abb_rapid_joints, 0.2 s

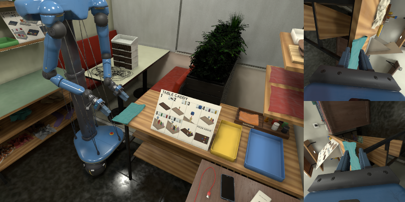R joints -17 -32 101 -55 -20 -26, 389 -186 39, 86 -3 -52, -52 3 -86, 30. L joints -51 -22 95 -65 -47 -4, 394 59 40, 87 -2 -50, 50 -1 87, 30. Torso joints 845. Base. Camera 1181 -1024 915, -37 74 -56, 89 46 2
T_ROB_R: MoveAbsJ [-16.9,-31.9,101.1,-54.7,-19.7,-26.5], vmax, fine, tool0;
T_ROB_R: g_MoveTo 29.7;
T_ROB_L: MoveAbsJ [-51.4,-21.6,94.7,-64.9,-47.1,-4.0], vmax, fine, tool0;
T_ROB_L: g_MoveTo 29.7;
Set_torso [845.2];
Set_base [0.0,0.0,0.0];

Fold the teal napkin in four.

T_ROB_R: MoveAbsJ [-11.3,-31.1,104.4,-29.7,-20.8,-49.9], vmax, fine, tool0;
T_ROB_L: MoveAbsJ [-51.8,-21.2,95.1,-64.2,-47.9,-4.8], vmax, fine, tool0;
T_ROB_L: g_MoveTo 32.7;
Set_base [0.0,-0.1,0.0];
